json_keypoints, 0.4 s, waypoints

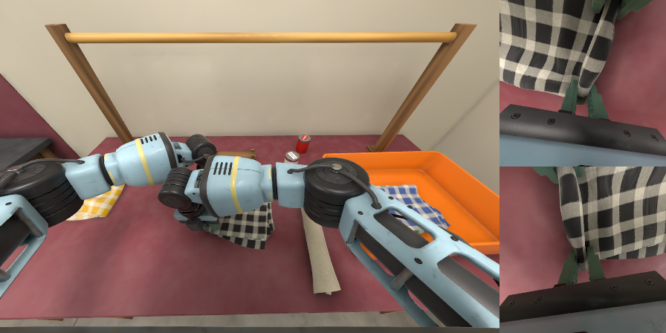R 431 123 815, 4 -16 -99, -10 -98 15, 17. L 543 105 815, -7 -15 -99, 10 98 -16, 17. Base. Head 0 45. Camera 195 1 1314, 71 0 -70, 0 -100 0
{"right": {"points": [425.9, 141.7, 933.6, 432.9, 140.9, 812.4, 429.3, 104.8, 818.0]}, "left": {"points": [551.3, 123.6, 933.6, 544.9, 123.6, 812.4, 541.0, 86.9, 818.3]}, "base": [0.0, 0.0, 0.000], "head": [0.001, 0.782]}

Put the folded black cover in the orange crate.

{"right": {"points": [426.8, 138.5, 931.3, 432.5, 130.0, 811.1, 430.1, 104.8, 815.5]}, "left": {"points": [551.8, 121.8, 932.5, 543.9, 113.1, 812.3, 541.2, 86.7, 817.4]}, "base": [0.0, 0.1, 0.000]}
